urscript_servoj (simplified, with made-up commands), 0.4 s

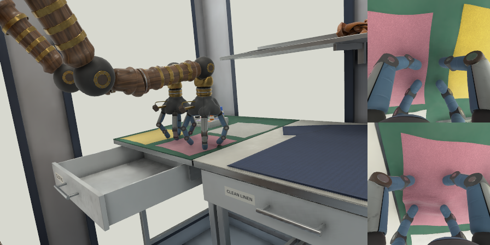R joints -30 26 32 73 -8 -95 -45, 704 -116 822, 0 10 -99, 71 70 7, 90, tips 0 -55 179, 55 0 179, 0 55 179, -53 1 179. L joints -18 28 1 66 -6 -95 -29, 717 78 820, 0 10 -99, -71 70 7, 61, tips 0 43 175, 35 0 173, 0 -37 173, -37 0 173. Torso joints 519. Base. Camera 1 -883 1083, 61 77 -17, 77 -63 -11
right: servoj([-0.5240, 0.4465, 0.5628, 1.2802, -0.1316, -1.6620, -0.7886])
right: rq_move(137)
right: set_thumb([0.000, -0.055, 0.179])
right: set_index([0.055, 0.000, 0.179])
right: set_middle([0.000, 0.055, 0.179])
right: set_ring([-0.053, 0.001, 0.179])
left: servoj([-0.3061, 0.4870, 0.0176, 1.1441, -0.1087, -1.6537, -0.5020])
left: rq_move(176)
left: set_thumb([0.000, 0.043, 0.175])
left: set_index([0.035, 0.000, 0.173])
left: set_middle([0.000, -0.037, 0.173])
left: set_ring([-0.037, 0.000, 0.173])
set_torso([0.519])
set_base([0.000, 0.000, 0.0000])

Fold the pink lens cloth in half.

right: servoj([-0.5185, 0.4444, 0.5643, 1.2792, -0.1294, -1.6596, -0.7954])
right: rq_move(200)
right: set_thumb([0.000, -0.035, 0.173])
right: set_index([0.027, 0.000, 0.171])
right: set_middle([0.000, 0.027, 0.171])
right: set_ring([-0.028, 0.000, 0.171])
left: servoj([-0.3096, 0.4890, 0.0166, 1.1402, -0.1087, -1.6523, -0.4975])
left: rq_move(149)
left: set_thumb([0.000, 0.050, 0.179])
left: set_index([0.050, 0.000, 0.179])
left: set_middle([0.000, -0.050, 0.179])
left: set_ring([-0.050, 0.000, 0.179])
set_base([0.000, 0.000, 0.0003])
